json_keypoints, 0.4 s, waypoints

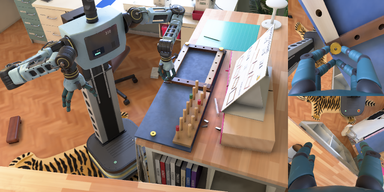R 401 -302 1217, 0 0 -100, 0 100 0, 112, tips 19 -66 131, 19 66 131, -19 66 131, -19 -66 131. L 328 252 969, 0 0 -100, 100 6 0, 22, tips 19 18 130, 19 -20 131, -19 -7 127, -19 6 127. Base. Camera 1314 -574 2049, -61 40 -69, 62 78 -9
{"right": {"points": [401.3, -301.5, 1337.5, 400.9, -367.4, 1217.5, 401.0, -235.7, 1217.5], "thumb": [18.6, -65.9, 131.1], "index": [18.6, 65.8, 131.2], "middle": [-18.6, 65.7, 131.2], "ring": [-18.6, -65.7, 131.2]}, "left": {"points": [327.9, 251.5, 1089.2, 348.5, 253.2, 969.1, 306.6, 250.6, 969.2], "thumb": [18.9, 18.4, 130.3], "index": [18.6, -19.8, 131.0], "middle": [-18.6, -6.6, 126.6], "ring": [-18.6, 6.0, 126.7]}, "base": [0.0, 0.0, 0.000]}

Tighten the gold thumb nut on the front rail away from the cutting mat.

{"right": {"points": [401.2, -301.2, 1337.6, 400.8, -367.0, 1217.6, 400.8, -235.3, 1217.6], "thumb": [18.6, -65.8, 131.2], "index": [18.6, 65.7, 131.2]}, "left": {"points": [309.2, 261.6, 1089.4, 315.5, 250.5, 969.3, 302.8, 274.3, 969.5], "thumb": [18.9, 8.5, 127.3], "index": [18.6, -1.7, 124.9], "middle": [-18.6, -3.3, 125.5], "ring": [-18.6, 3.0, 125.7]}, "base": [-0.1, 0.1, 0.000]}
